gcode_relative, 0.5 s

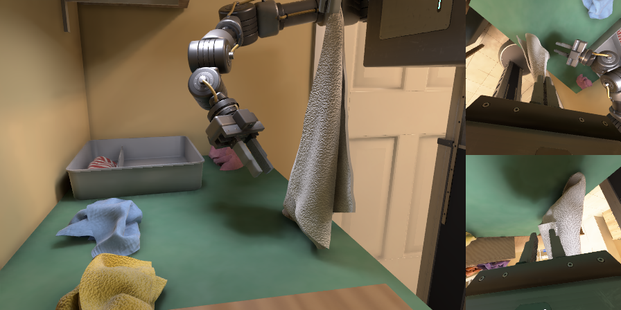R 461 63 122, -42 58 -69, -81 -59 0, 24. L 385 161 401, 1 -24 -97, 54 -82 21, 3. Base. Camera 617 674 301, -16 -96 -24, -99 16 0

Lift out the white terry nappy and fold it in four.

T1 G91 G1 X-28.7 Y-0.2 Z-18.7 A-0.1 B0.0 C-10.4 S17.7
T2 G91 G1 X0.0 Y0.0 Z0.0 A0.0 B0.0 C0.0 S4.7
